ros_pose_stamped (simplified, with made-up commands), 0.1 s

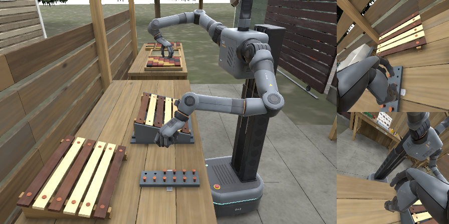R 418 -419 292, 0 1 -100, -77 64 1, 43, tips 17 17 124, 26 77 125, 6 76 125, -15 77 121. L 566 453 115, 0 0 -100, -92 -40 0, 10, tips 17 -28 108, 26 -65 109, 6 -44 75, -13 -40 66. Base. Camera 692 1239 702, -15 -87 -47, -99 17 -1
right_pose: {position: {x: 0.4178, y: -0.4194, z: 0.2915}, orientation: {x: -0.426, y: 0.905, z: 0.004, w: 0.001}}
right_gripper: {position: 0.0427}
right_thumb: {thumb_x: 0.0167, thumb_y: 0.0173, thumb_z: 0.1238}
right_index: {index_x: 0.0262, index_y: 0.0766, index_z: 0.1246}
right_middle: {middle_x: 0.0056, middle_y: 0.0764, middle_z: 0.1245}
right_ring: {ring_x: -0.0152, ring_y: 0.0765, ring_z: 0.1212}
left_pose: {position: {x: 0.5657, y: 0.4526, z: 0.1145}, orientation: {x: -0.837, y: 0.547, z: 0.000, w: 0.000}}
left_gripper: {position: 0.0102}
left_thumb: {thumb_x: 0.0171, thumb_y: -0.0277, thumb_z: 0.1076}
left_index: {index_x: 0.0256, index_y: -0.0651, index_z: 0.1090}
left_middle: {middle_x: 0.0056, middle_y: -0.0437, middle_z: 0.0746}
left_ring: {ring_x: -0.0131, ring_y: -0.0402, ring_z: 0.0664}
base: {forward: 0.0000, left: 0.0000, turn_left: 0.000}

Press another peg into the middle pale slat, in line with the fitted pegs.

right_pose: {position: {x: 0.4180, y: -0.4195, z: 0.2912}, orientation: {x: -0.426, y: 0.905, z: 0.004, w: 0.001}}
right_thumb: {thumb_x: 0.0167, thumb_y: 0.0174, thumb_z: 0.1238}
right_index: {index_x: 0.0262, index_y: 0.0768, index_z: 0.1246}
right_ring: {ring_x: -0.0149, ring_y: 0.0761, ring_z: 0.1211}
left_pose: {position: {x: 0.5779, y: 0.4938, z: 0.0858}, orientation: {x: -0.850, y: 0.526, z: -0.001, w: -0.002}}
left_gripper: {position: 0.0104}
left_thumb: {thumb_x: 0.0170, thumb_y: -0.0274, thumb_z: 0.1075}
left_index: {index_x: 0.0259, index_y: -0.0654, index_z: 0.1094}
left_middle: {middle_x: 0.0056, middle_y: -0.0437, middle_z: 0.0747}
left_ring: {ring_x: -0.0131, ring_y: -0.0402, ring_z: 0.0665}
